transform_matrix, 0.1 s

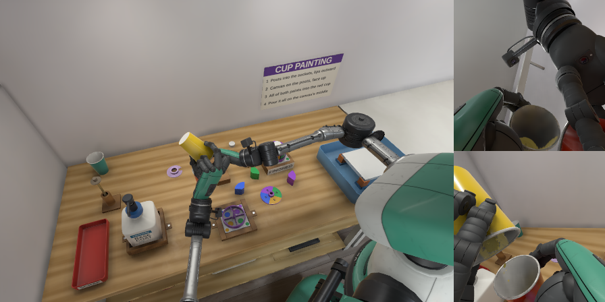R 630 78 216, 23 84 -50, 97 -25 1, 53, tips 15 11 125, 23 80 126, 6 78 125, -10 43 55, -22 42 51. L 624 84 329, 87 -34 36, 50 59 -63, 52, tips 15 -12 124, 24 -78 125, 7 -79 125, -10 -43 56, -22 -42 50. Base. Camera 220 387 848, 48 -49 -72, -73 -68 -3
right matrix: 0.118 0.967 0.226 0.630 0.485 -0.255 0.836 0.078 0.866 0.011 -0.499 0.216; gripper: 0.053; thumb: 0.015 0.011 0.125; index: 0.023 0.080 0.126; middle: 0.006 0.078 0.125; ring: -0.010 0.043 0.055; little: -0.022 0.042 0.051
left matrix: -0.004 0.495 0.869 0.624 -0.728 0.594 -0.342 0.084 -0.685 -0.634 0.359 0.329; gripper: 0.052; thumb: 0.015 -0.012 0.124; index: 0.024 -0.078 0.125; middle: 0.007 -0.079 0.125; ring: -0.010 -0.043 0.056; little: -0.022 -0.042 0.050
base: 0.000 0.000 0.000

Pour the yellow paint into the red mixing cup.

right matrix: 0.118 0.967 0.226 0.629 0.485 -0.255 0.836 0.078 0.866 0.011 -0.499 0.216; gripper: 0.039; thumb: 0.016 0.020 0.124; index: 0.024 0.076 0.125; middle: 0.006 0.074 0.125; ring: -0.011 0.044 0.055; little: -0.021 0.042 0.051
left matrix: 0.003 0.501 0.865 0.623 -0.721 0.601 -0.345 0.083 -0.693 -0.623 0.363 0.328; gripper: 0.037; thumb: 0.016 -0.021 0.123; index: 0.024 -0.074 0.125; middle: 0.006 -0.073 0.124; little: -0.021 -0.042 0.050
